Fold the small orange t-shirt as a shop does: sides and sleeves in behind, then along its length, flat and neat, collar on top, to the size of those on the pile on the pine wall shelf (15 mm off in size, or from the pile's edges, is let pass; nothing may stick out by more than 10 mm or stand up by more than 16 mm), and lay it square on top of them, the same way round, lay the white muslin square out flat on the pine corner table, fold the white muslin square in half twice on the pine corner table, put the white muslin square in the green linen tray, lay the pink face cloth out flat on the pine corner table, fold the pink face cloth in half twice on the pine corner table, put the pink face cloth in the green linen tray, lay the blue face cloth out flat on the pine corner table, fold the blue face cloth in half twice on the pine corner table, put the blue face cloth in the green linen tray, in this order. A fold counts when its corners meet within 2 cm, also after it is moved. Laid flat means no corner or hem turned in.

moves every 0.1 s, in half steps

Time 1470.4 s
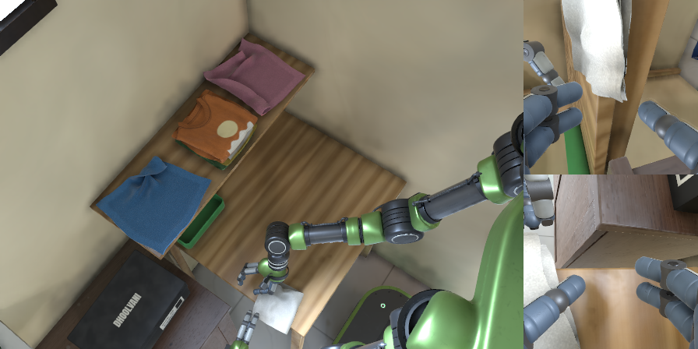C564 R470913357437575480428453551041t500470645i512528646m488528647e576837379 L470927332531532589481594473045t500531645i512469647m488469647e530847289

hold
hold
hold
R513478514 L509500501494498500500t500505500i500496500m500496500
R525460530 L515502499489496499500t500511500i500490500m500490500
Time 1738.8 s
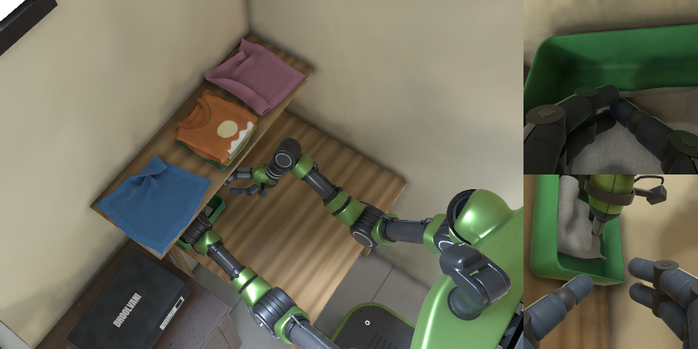C564 R455896434407535491464410526029t500477645i512522646m488522646e564894396 L403920421431566529556524579000t500508646i512498648m488499647e491873328

L495506485t500494499
L495506485t500491496i500508496m500506497
L495504485t500480489i500517491m500516492
L496504489t500471480i500525485m500524486
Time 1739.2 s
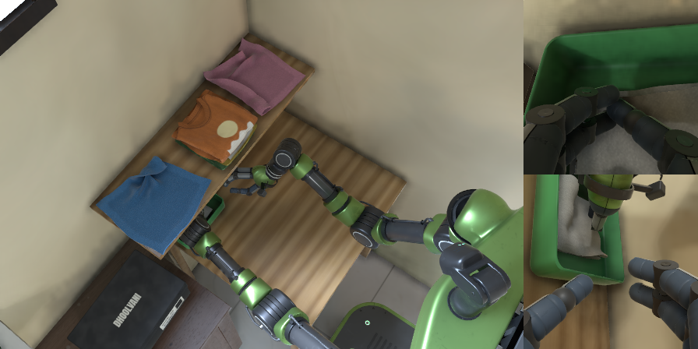C564 R455896434407535491464410526029t500477645i512522646m488522646e564894396 L402920419431566529556524579000t500505645i512499647m488499646e491874327

Lt500471479i500525484m500525485
L502498495i500524485m500523486
L505492496t500477483i500520487
L508484497t500478484
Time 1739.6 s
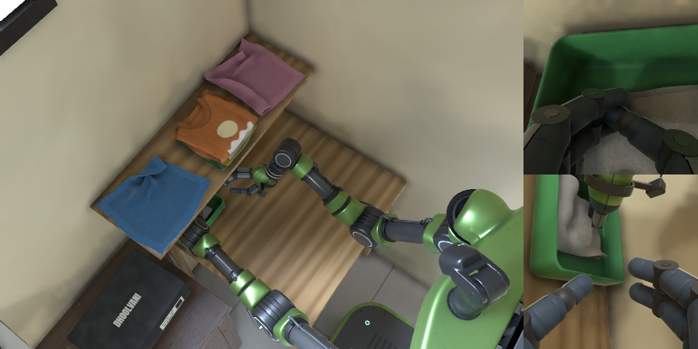C564 R455896434407535491464410525029t500477645i512522646m488522646e564894396 L401920418431566529556524579000t500499642i512505644m488504644e491874326

L506478500t500478485
L506474500m500519488
L508474499
L518474498
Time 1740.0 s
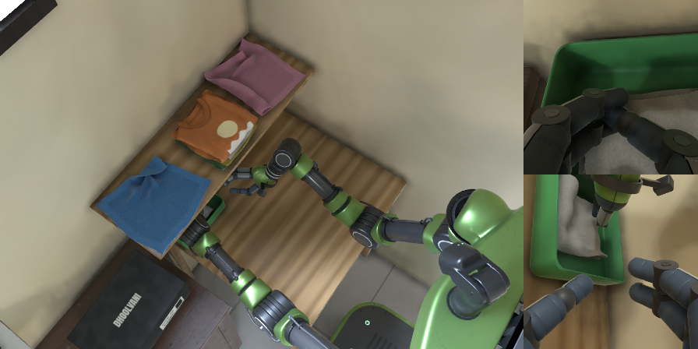C564 R455896434407535491464410526029t500477645i512522646m488522646e564894396 L402917419431566529556524579000t500498642i512505644m488505644e491875326

L528472497
L539472495t500507504i500491503m500491503
L542470494t500508504i500490503m500490503
L544472493i500490503m500490503
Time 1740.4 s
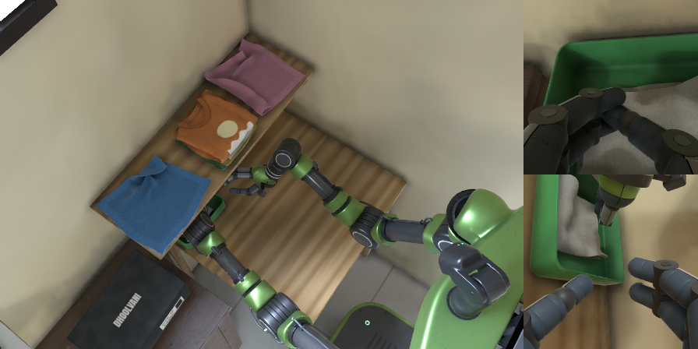C564 R455896434407535491464410526029t500477645i512522646m488522646e564894396 L407913418431567529557524579000t500500643i512502645m488502645e495879325

L542472494t500507502
L542472494t500506502i500495502
L540472495i500495502
L530480496t500506502
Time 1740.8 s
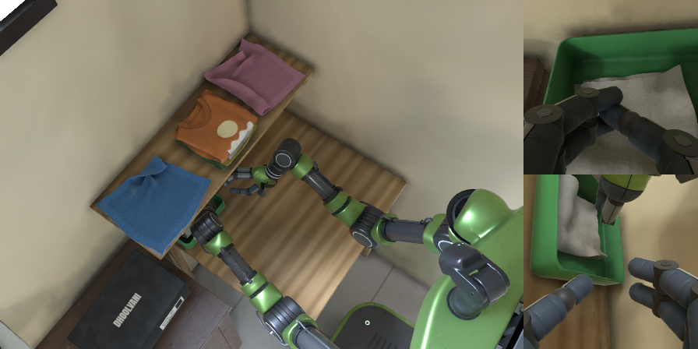C564 R455896434407535491464410526029t500477645i512522646m488522646e564894396 L413909418431566529556524579000t500499642i512500645m488501645e499883324

Lt500507502i500494502
Lm500494502
Lt500507501
hold
L503498497m500493503
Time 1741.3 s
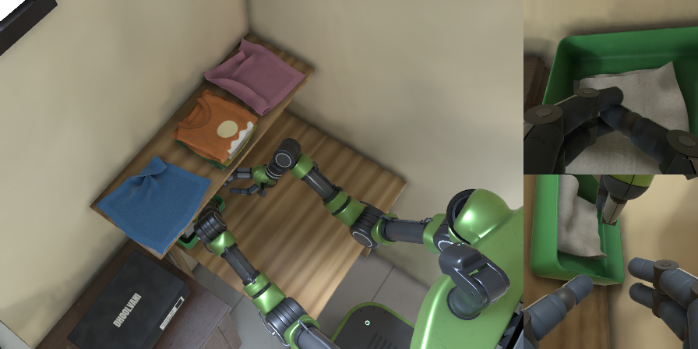C564 R455896434407535491464410526029t500477645i512522646m488522646e564894396 L415908417431566529556524579000t500500641i512501644m488501644e500884323

Li500493503
Lt500507502i500492503m500492503
R504498499t500495500i500505500m500505500 L503496497503500501500m500491503
R513498500503504501500t500488500i500512500m500512500 L511490494508500504500t500515503i500484504m500484504
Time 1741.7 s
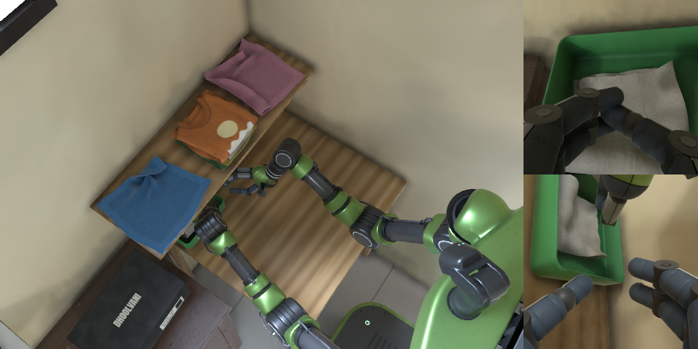C564 R455896434407535491464410526030t500476645i512523646m488523647e564894396 L416908417431566529556524579000t500501640i512501644m488502644e500884323

R525498500505508502500 L521482487513502506500t500527504i500473505m500474505
R536498500508512504500 L530474483518502509500t500534504i500470505m500469505
R540498501510512503500 L533470480522504509500t500527502i500473502m500473502
R540498501510514503500 L535470480522504509500t500514501i500485500m500484500
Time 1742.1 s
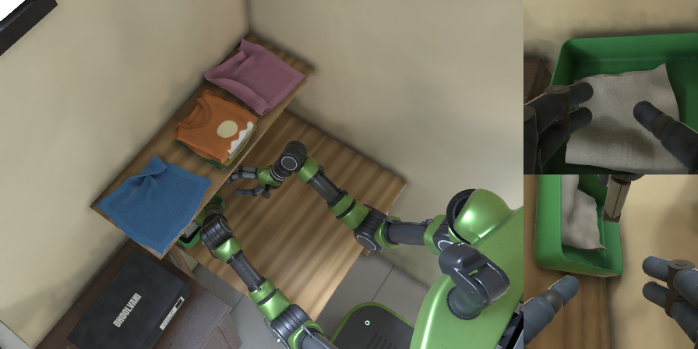C564 R459896435406534497467409524052t500465645i512534646m488534647e568897393 L419904416429561535556520580039t500531644i512474649m488474649e504890319

R541500503509514501500 L533472480522504509500t500504500i500492499m500492499
R540500501509514501500 L535472480520506510500i500498499m500498499
R541498503509514501500 L535474480517510513500t500498500i500501499m500501499
R542498500507514502500 L540478480510516518500
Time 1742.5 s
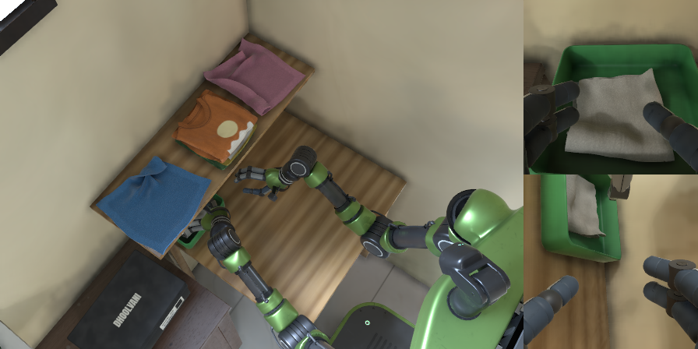C564 R465896436406533505469408522052t500465645i512534646m488534647e573901389 L424900413427553544558514580051t500535644i512467648m488467648e509896313

R543498502507514502500 L542482481501520523500t500498501
R542498500510514503500 L547484482494526525500m500501500
R541500503510514503500 L547486482489530529500i500501500
R541500503510514503500 L549488481485532530500t500499500
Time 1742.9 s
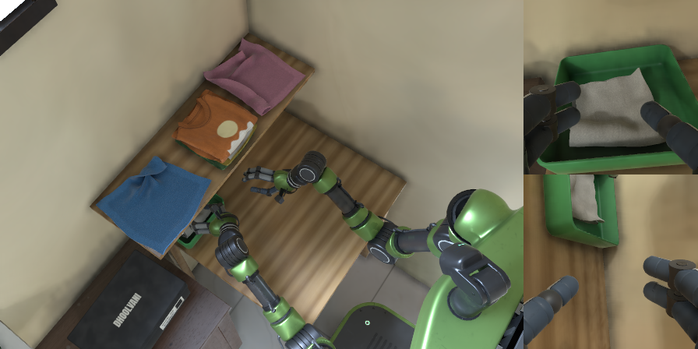C564 R472896436406531514472406520052t500465645i512534646m488534647e579904385 L431897410427544552565523572048t500533645i512468647m488468647e513900308

R543502502508516504500 L549490481485534530500t500499500m500501499
R543504502508516504500 L549490481485534530500i500501499m500501499
R545506502508516504500 L549490481483534531500
R545506502508516504500 L549488481484534533500
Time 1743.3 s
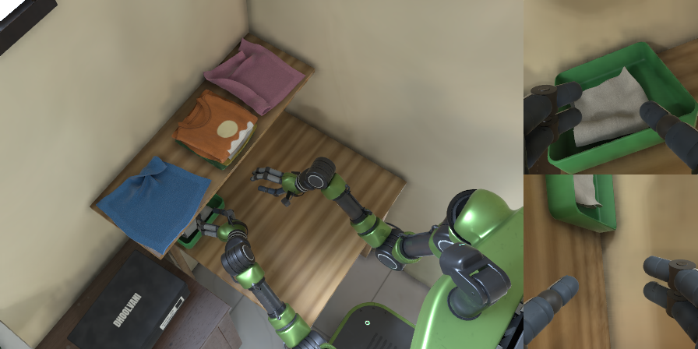C564 R478897437407529523475405519052t500465645i512534646m488534647e585907381 L439896408431537562572540557046t500532645i512469647m488469646e517903304

R545506502507516502500 L549490481484534533500
R544506504507518502500 L549490483484534533500
R544506504508518504500 L549494483484534533500
R544506504510516503500 L550496485486532532500
